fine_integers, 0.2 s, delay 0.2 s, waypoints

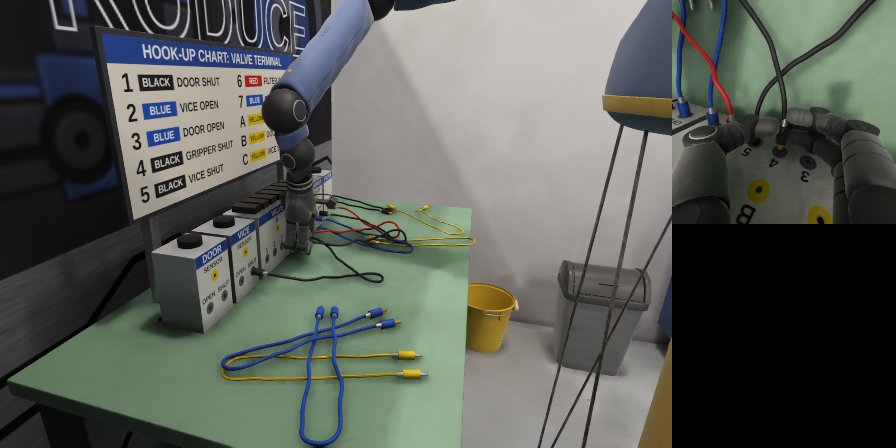R 720 -385 885, -2 -35 -94, 26 90 -34, 6, tips 0 -16 158, 15 11 160, -15 14 161. Base. Camera 673 596 1287, -3 -94 -33, -100 3 0
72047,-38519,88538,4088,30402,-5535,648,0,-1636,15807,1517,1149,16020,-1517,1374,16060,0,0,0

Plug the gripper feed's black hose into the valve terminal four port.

72683,-38858,88282,4090,30437,-5554,0,0,-114,14896,1517,-168,15286,-1517,-38,15235,3,2,6
